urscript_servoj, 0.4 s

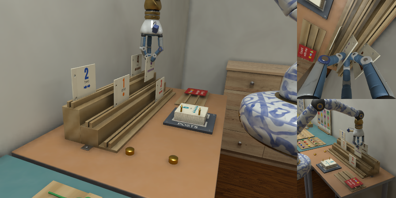R joints 20 38 12 78 -8 65 -7, 589 -116 188, 1 0 -100, 100 0 1, 0, tips 0 -10 146, 6 4 146, -6 4 146. Torso joints 498. Base. Camera 277 701 301, 34 -89 -31, -93 -37 5
servoj([0.3525, 0.6562, 0.2114, 1.3646, -0.1392, 1.1294, -0.1262])
rq_move(254)
set_thumb([0.000, -0.010, 0.146])
set_index([0.006, 0.004, 0.146])
set_middle([-0.006, 0.004, 0.146])
set_torso([0.498])
set_base([0.000, 0.000, 0.0000])

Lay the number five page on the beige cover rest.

servoj([0.4390, 0.5092, 0.1914, 1.5790, -0.1313, 1.1712, -0.2101])
rq_move(255)
set_thumb([0.000, -0.001, 0.141])
set_index([-0.005, -0.003, 0.138])
set_middle([0.005, -0.003, 0.138])
